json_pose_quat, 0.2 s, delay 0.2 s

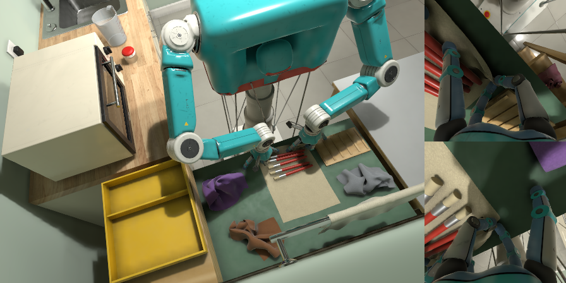R 269 -88 761, 0 0 -100, -98 -19 0, 0, tips 0 -6 121, 77 0 121, 0 7 120, -82 0 119. L 263 117 762, 0 1 -100, -100 -2 0, 0, tips 0 8 121, 82 0 119, 0 -5 120, -83 0 118. Base. Camera 670 -264 1773, -48 0 -88, 25 96 -14
{"right": {"position": [0.269, -0.088, 0.761], "rotation": [0.001, -0.772, 0.635, 0.002], "gripper": 0.000, "thumb": [0.000, -0.006, 0.121], "index": [0.077, 0.000, 0.121], "middle": [0.000, 0.007, 0.120], "ring": [-0.082, 0.000, 0.119]}, "left": {"position": [0.263, 0.117, 0.762], "rotation": [0.006, -0.715, 0.699, 0.004], "gripper": 0.000, "thumb": [0.000, 0.008, 0.121], "index": [0.082, 0.000, 0.119], "middle": [0.000, -0.005, 0.120], "ring": [-0.083, 0.000, 0.118]}, "base": [0.000, 0.000, 0.000]}

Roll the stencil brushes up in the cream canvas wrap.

{"right": {"position": [0.269, -0.088, 0.772], "thumb": [0.000, 0.002, 0.116], "index": [0.076, 0.000, 0.122], "middle": [0.000, -0.006, 0.112], "ring": [-0.084, 0.000, 0.117]}, "left": {"position": [0.263, 0.117, 0.772], "rotation": [0.005, -0.715, 0.699, 0.003], "gripper": 0.001, "thumb": [0.000, 0.006, 0.120], "index": [0.085, 0.000, 0.118], "middle": [0.000, -0.003, 0.119], "ring": [-0.077, 0.000, 0.121]}}
